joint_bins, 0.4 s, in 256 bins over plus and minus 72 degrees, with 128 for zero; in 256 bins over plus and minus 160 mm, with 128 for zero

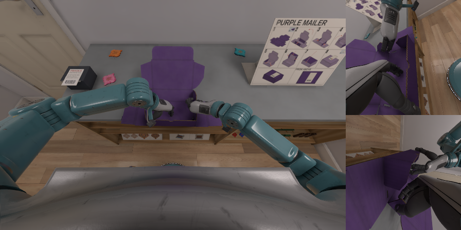R joints 17 39 -38 125 28 -41 -57, 468 -107 809, 80 2 -60, -2 100 0, 15, tips 16 31 124, 21 61 125, 4 60 125. L joints 62 31 -76 119 48 -80 27, 383 56 793, -15 23 -96, -56 78 27, 96, tips 15 8 123, 21 -105 124, 4 -106 125. Torso joints 247. Base. Head 0 63. Camera 153 0 1281, 45 0 -89, 0 -100 0

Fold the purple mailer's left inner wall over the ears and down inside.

128 128 128 128 128 128 128 4 128 132 128 128 123 128 128 123 128 128 128 128 128 128 128 128 255 128 128 128 128 128 128 128 128 128 128 128 128 128 128 128
